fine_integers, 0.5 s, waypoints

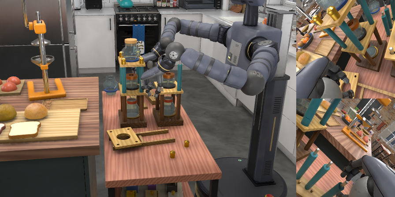R 591 -104 148, 26 3 -97, 95 17 26, 32, tips 15 23 124, 24 70 125, 6 70 125, -10 40 66, -21 39 59. L 610 320 202, 0 0 -100, -76 65 0, 7, tips 15 -31 124, 16 -62 125, 7 -43 74, -10 -40 66, -22 -39 60. Base. Camera 865 1621 699, -17 -92 -36, -98 18 0
59088,-10449,14768,18897,22631,2777,3179,1495,2302,12392,2402,6976,12544,632,6986,12526,-1016,4017,6573,-2113,3921,5941,60971,31990,20232,-13219,28480,-19,671,1540,-3088,12423,1593,-6187,12549,651,-4330,7389,-1004,-4005,6578,-2151,-3867,5991,0,0,0

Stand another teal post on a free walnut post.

59089,-10440,8497,18893,22634,2793,1810,1505,2823,12396,2405,6030,12549,631,6037,12530,-1023,4005,6570,-2140,3923,5881,60973,31964,20234,-13218,28481,-16,691,1551,-3114,12421,1579,-6105,12546,568,-4341,7385,-1007,-4013,6584,-2128,-3861,5994,2,0,0
